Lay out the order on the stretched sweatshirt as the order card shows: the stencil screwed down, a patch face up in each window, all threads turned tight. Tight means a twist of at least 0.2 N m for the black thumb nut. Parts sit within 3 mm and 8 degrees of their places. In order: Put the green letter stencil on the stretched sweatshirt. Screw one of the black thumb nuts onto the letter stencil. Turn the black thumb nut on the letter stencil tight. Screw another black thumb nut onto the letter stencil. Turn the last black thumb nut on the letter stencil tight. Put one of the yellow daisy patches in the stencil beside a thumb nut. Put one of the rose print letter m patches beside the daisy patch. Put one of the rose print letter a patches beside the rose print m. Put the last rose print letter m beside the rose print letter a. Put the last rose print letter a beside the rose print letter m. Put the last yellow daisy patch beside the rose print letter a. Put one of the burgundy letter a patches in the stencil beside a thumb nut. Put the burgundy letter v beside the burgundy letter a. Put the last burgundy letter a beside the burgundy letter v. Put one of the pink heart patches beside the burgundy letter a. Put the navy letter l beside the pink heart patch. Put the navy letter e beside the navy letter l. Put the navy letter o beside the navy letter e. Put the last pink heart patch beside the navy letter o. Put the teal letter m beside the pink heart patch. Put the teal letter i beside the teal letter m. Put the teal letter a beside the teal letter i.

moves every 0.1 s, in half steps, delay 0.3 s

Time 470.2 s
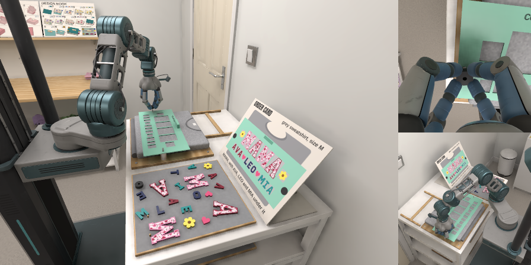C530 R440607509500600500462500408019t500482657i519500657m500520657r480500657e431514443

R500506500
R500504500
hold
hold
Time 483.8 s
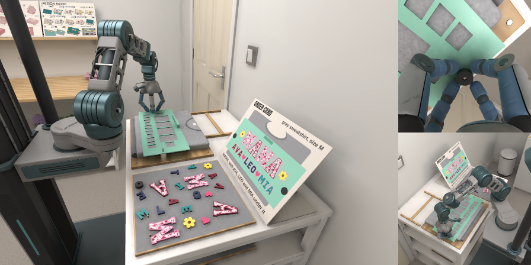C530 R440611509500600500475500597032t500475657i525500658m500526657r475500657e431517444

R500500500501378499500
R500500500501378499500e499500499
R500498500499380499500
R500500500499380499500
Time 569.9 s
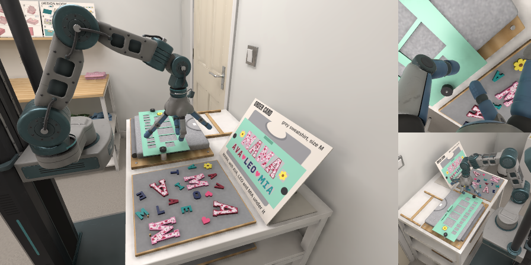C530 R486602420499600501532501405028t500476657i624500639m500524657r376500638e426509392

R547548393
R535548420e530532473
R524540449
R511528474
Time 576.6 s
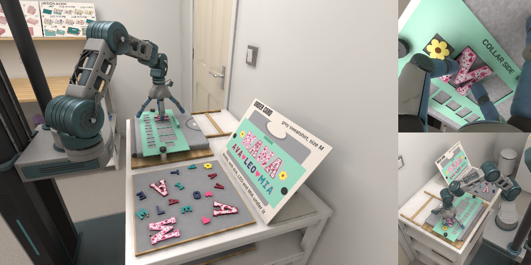C530 R455610488500600500530500405034t500475657i612500648m500528657r388500647e430517427

hold
Ri501500500m500496498r499500500
Rt500499500i506500496m500498499r495500496
Rt500496500i510500493m500501500r490500492
Rt500495500i511500491m500502500r490500491
Rm500503500
Rr496500497
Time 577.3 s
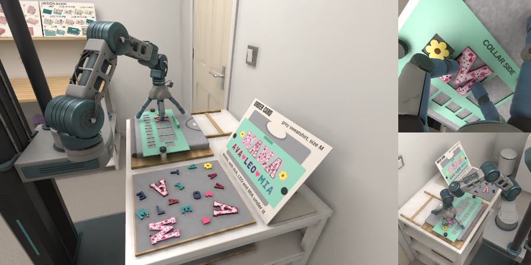C530 R455611488500600500530500405035t500475657i613500647m500528657r386500647e430518427

R500498500r499500500
Rr499500500
R500492500
R500484500
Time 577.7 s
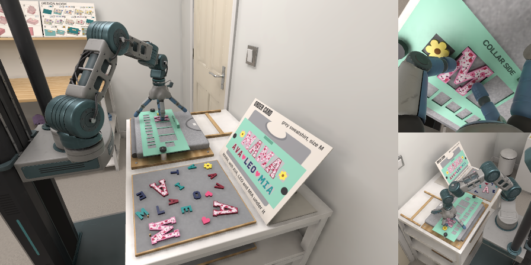C530 R455611488500600500530500405041t500470657i623500639m500530657r377500638e430518427

R502478493
R502478482500498500500
R506476459500496500500
R510470434500494500500
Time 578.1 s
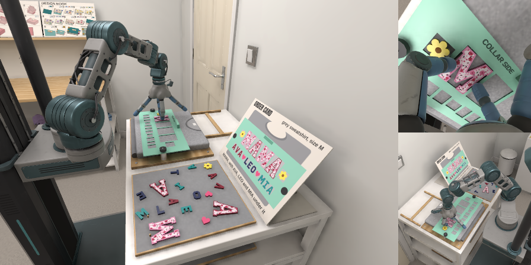C530 R455610488500600500530500405042t500470657i624500638m500531657r376500638e430517426

R518472406500492500500
R520482385500492500500
R522492372499492501500
R524498368499492501500
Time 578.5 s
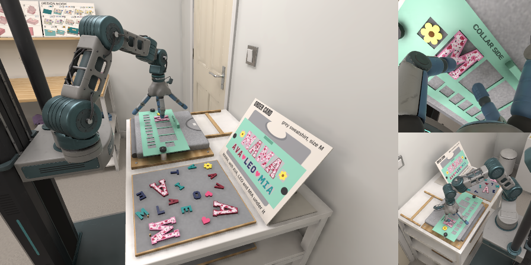C530 R457604480500600500533500405042t500470657i624500638m500531657r376500638e428513419

R524500368499492501500
R522500367497492500500
R522500367497492500500
R524500368499492501500
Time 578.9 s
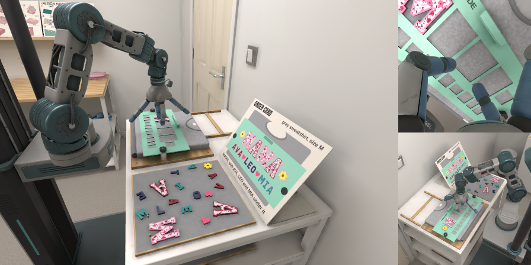C530 R461602454500600501539501408042t500470657i624500638m500531657r376500638e421506402

R524500368500492500500
R524500368499492499500
R524502368497492500500
R525510367497492500500
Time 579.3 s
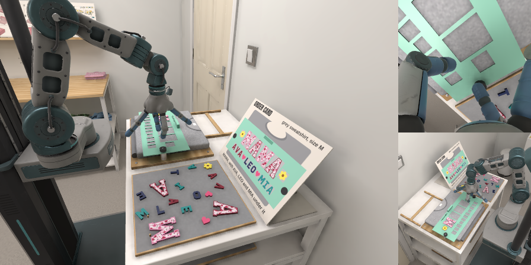C530 R465602426500600501544501410042t500470657i624500638m500531657r376500638e414503388

R524524371499492501500
R520540376499492501500e517516474
R519548396499492499500e527520476
R514548420499492499500e527520479
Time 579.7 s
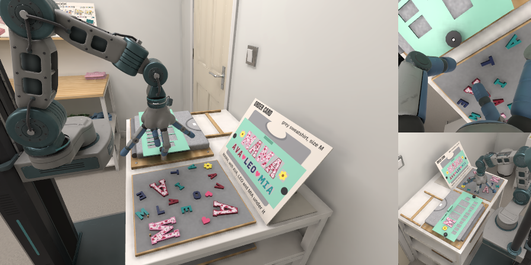C530 R470603398500600501550501413042t500470657i624500638m500531657r376500638e409502381

R510540448
R507530475
R503514492
R500506497499500499500
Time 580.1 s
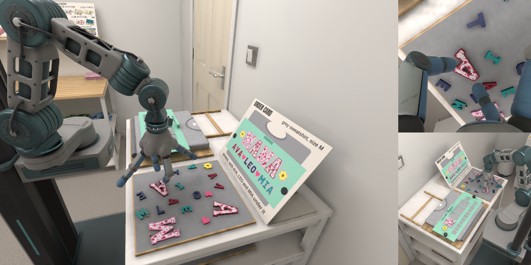C530 R473611377499600501555501416042t500470657i624500638m500531657r376500638e414506375

R500500500
hold
hold
R500510503
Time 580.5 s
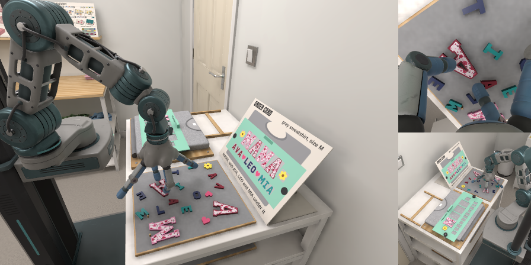C530 R474616372500600501556500417042t500470657i624500638m500531657r376500638e417507374

R500518503
R500520503
R500516500
R500512500
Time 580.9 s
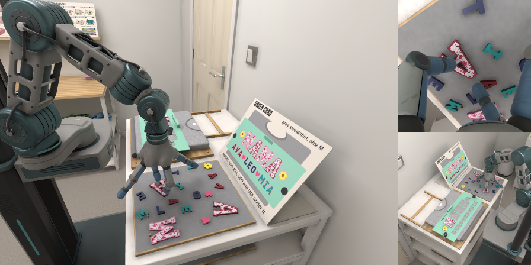C530 R474617372500600500556500417042t500470657i624500638m500531657r376500638e417508374

R500508500
hold
hold
hold
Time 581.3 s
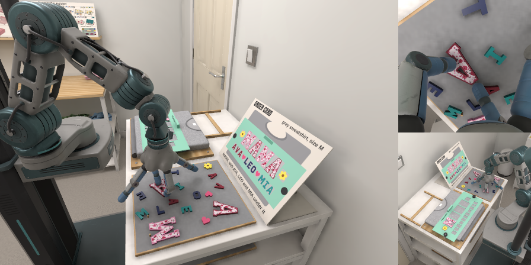C530 R474620372500600500556500417042t500470657i624500638m500531657r376500638e419509374

Rt500504500m500496500
hold
Rt500504500m500496500
Rt500505500m500496500
Rm500496500
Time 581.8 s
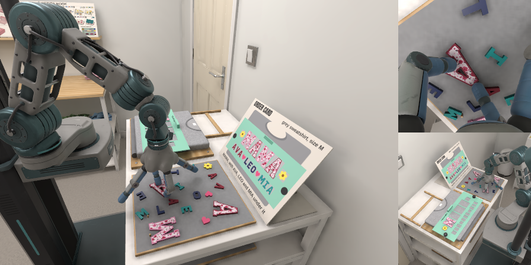C530 R474621372500600500556500417039t500472657i624500638m500529657r376500638e419509374

Rt500505500m500496500
Rt500502499m500498499
Rt500503498i498500502m500496498r503500503
Ri496500504r505500504
Ri495500505r505500505
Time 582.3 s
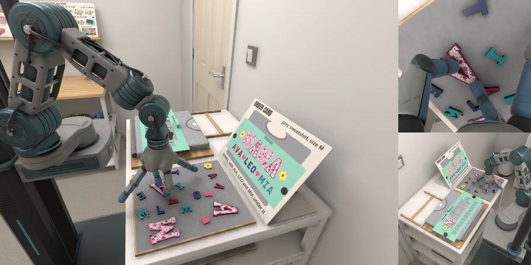C530 R474620372500600500556500417031t500476658i624500638m500526658r376500638e419509374

R500500500r505500504
Ri497500503r506500505
R500492500r504500503
R500480500r503500503
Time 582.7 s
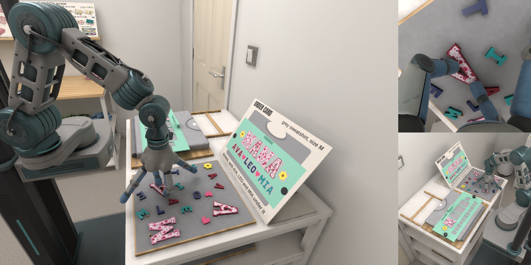C530 R474621372500600500556500417032t500475657i620500642m500526657r380500642e419509374

R500462506500496500500
R499444511500492500500
R496434531500484500500r499500499
R491434559499470501500r498500498
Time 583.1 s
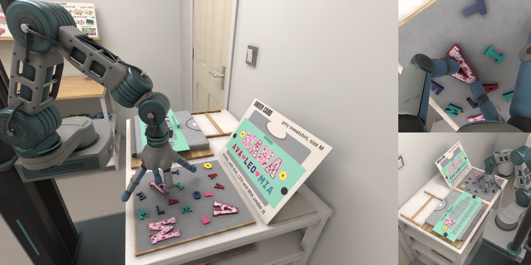C530 R474618372500600500556500417032t500475657i618500644m500526657r385500646e418508374

R488450591499458501500
R487472623501454501500
R483490642501454501500
R481496649500454500500
